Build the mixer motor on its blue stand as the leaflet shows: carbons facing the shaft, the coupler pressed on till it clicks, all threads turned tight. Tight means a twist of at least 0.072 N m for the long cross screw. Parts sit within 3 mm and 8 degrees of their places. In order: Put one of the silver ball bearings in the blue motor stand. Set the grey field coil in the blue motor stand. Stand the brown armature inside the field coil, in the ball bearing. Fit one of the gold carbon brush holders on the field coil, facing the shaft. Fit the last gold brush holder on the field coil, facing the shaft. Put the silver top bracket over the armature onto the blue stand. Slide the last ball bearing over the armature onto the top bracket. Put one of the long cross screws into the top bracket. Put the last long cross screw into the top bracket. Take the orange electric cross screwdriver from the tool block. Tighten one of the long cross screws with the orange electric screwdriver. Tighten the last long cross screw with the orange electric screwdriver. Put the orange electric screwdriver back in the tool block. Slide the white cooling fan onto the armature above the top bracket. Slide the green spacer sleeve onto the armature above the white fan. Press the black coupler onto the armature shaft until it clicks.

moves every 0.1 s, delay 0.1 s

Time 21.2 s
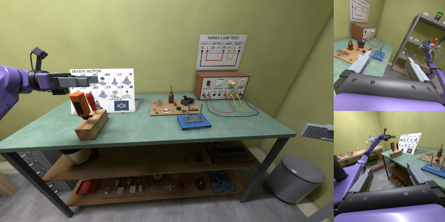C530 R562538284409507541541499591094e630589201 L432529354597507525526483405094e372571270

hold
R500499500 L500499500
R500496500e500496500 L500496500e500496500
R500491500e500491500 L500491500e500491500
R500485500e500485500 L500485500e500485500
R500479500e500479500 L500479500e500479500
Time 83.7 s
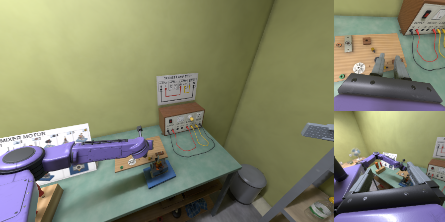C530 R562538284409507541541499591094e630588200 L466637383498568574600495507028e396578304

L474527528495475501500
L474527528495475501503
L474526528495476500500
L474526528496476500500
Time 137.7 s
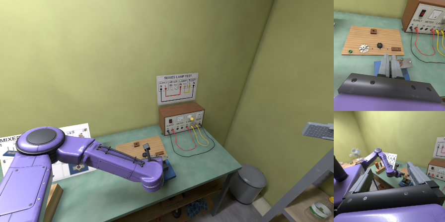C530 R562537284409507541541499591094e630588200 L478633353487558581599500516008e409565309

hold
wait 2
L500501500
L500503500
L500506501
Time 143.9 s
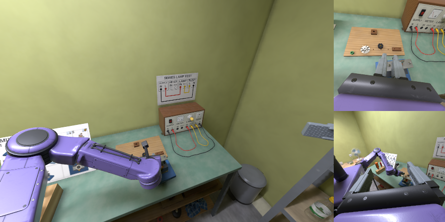C530 R562537284409507540541499591094e630588200 L474628353489562578599502512018e399563303

L456482497481514502500
L455483496480515502508
L455483495480515502500
L455482495480515502509
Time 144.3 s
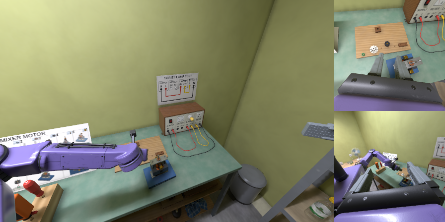C530 R562537284409507540541499591094e630588200 L461622352498577564600506496033e382568287

L453483493480515502500
L451484490481516502509
L448485486481517503500
L446487482482518503509
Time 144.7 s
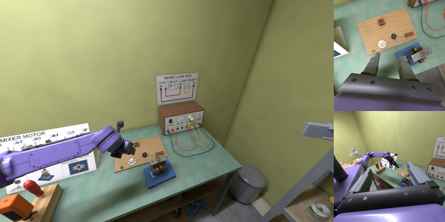C530 R562537284409507540541499591094e630588200 L445616350506588546597505478051e373575274

L443488478483519504500
L440490474484519505509
L438492469486520506500
L436494465487520506505
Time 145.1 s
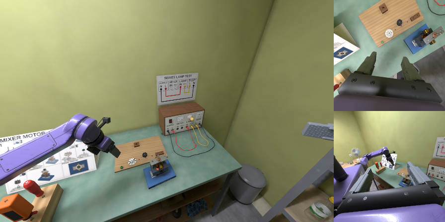C530 R562537284409507540541499591094e630588200 L427612343510595528590503457069e369584264

L436497462489521506500
L436498459490521506500
L438500457492520507500
L438501456493520507500
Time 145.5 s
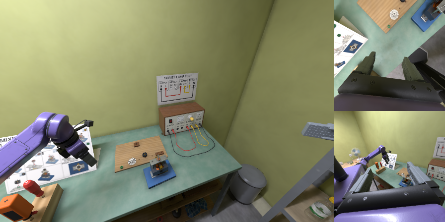C530 R562537284409507540541499591094e630588200 L407611331510598516578502437074e368593253

L439502455494520506500
L439503455494520506500
L439503455495520506500
L439502455495520506500
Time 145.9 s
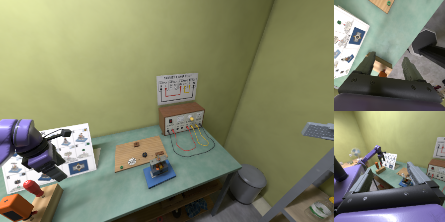C530 R562537284409507540541499591094e630588200 L388612317507599508561502421074e368595237

L438502455495520506500
L440501457495519506500
L449501463495516505500
L460500471496513504500
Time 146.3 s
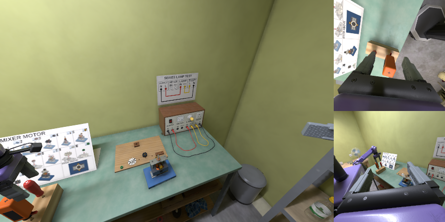C530 R562537284409507540541499591094e630588201 L369612303503600503542501409074e371591223

L475500482497508503500
hold
L495500497
hold
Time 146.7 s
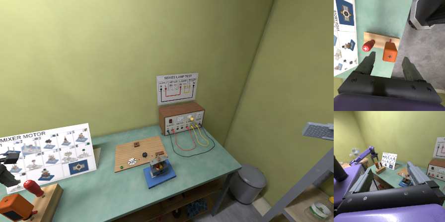C530 R562537284409507541541499591094e630588201 L361612297501600500534500406074e372588220

hold
hold
L500510500
L501521500500499501500
L501533499
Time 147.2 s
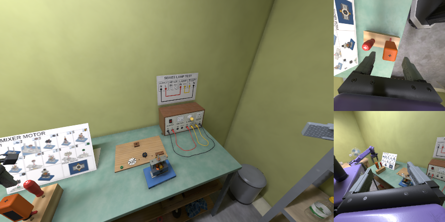C530 R562537284409507541541499591094e630588201 L361614297500600500534500406074e372589219

L501539499
L500541500
L500538500
L500531500
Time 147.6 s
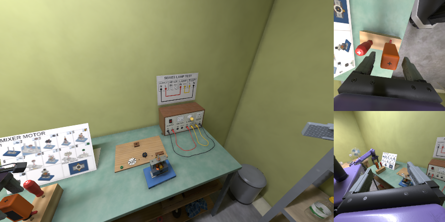C530 R562537284409507541541499591094e630588201 L361626297500600500535500406074e374596217

L501522500
L501513500
hold
hold
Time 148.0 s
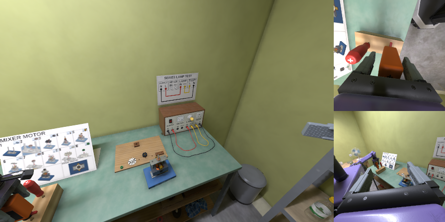C530 R562537284409507541541499591094e630588200 L361633297500600500535500406074e375598216

L500500500500500500460
L500500500500500500460
L500500500500500500460
L499500500500500500490
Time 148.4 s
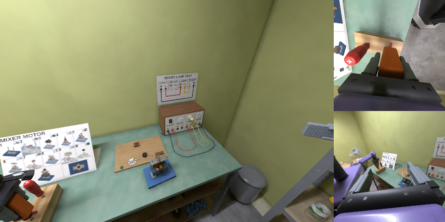C530 R562537284409507541541499591094e630588200 L361633297500600500535500406046e375598216

L500500500500500500490
L500500500500500500490
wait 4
L500487500
L499473500
L500457500
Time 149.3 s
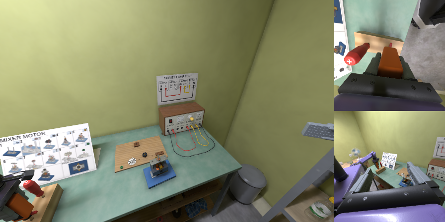C530 R562537284409507541541499591094e630588200 L361632297500600500535500406046e374597217

L502449501
L513449506
L526456512
L542467520
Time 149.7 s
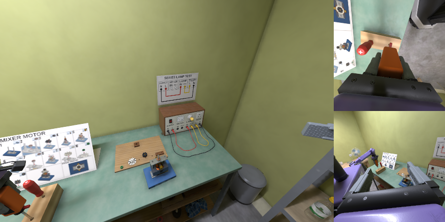C530 R562537284409507541541499591094e630588201 L363617298499600500535500406046e372589220

L554476525e490487530
L561481528
L564483529
L564484530
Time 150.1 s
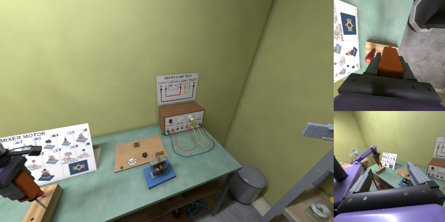C530 R562538284409507541541499591094e630589200 L379610305499600500535500406046e369586230

L565484530
L565484530
L565484530
L565484530
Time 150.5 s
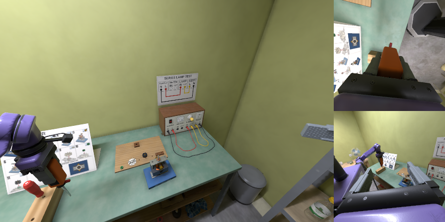C530 R562538284409507541541499591094e630589200 L399605315499600500535500406046e367584249

L565484530
L565484530
L565483530
L564483530
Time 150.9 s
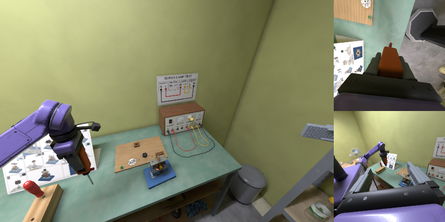C530 R562538284409507541541499591094e630589200 L420600325499600499535500406046e371578269

L565483530e532481560
L565484530e538484559
L565484530
L565484530
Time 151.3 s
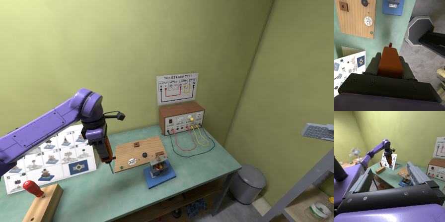C530 R562537284409507541541499591094e630588200 L440594334499600499535500406046e382571289

L565484531
L565483531
L565483531
L565483530
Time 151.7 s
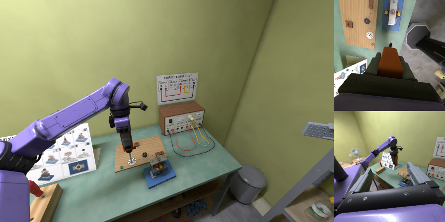C530 R562537284409507541541499591094e630588200 L461589344499600499534499406046e399566303

L565484530
L564485530
L562489530e567490520
L551506525e554501516
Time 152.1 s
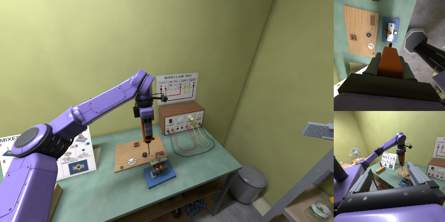C530 R562537284409507541541499591094e630588200 L481585354499600499535499406046e419560312

L537524518e535516513
L520536511
L508535506
L501524502
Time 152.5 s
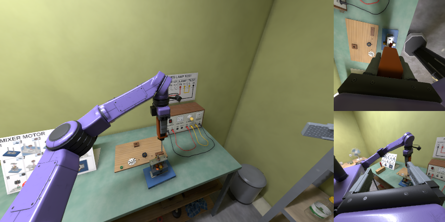C530 R562537284409507541541499591094e629588200 L493592359499600499534500406046e428566315

hold
L500503500
hold
hold
